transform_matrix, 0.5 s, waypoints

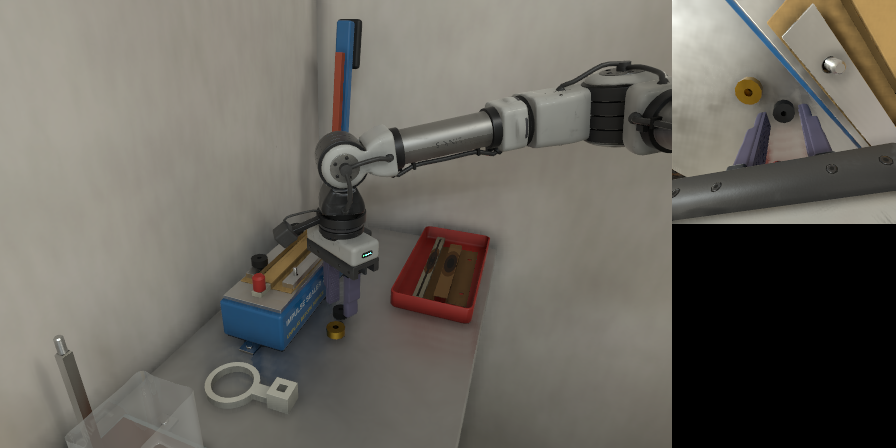R 737 0 29, 0 0 -100, 99 -14 0, 34. Base. Camera 345 405 428, 64 -64 -43, -71 -71 0
matrix: 0.138 0.990 -0.005 0.737 0.990 -0.138 -0.005 0.000 -0.005 -0.004 -1.000 0.029; gripper: 0.034
base: 0.000 0.000 0.000

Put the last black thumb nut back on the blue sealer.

matrix: 0.138 0.990 -0.003 0.737 0.990 -0.138 -0.004 0.000 -0.005 -0.003 -1.000 0.015
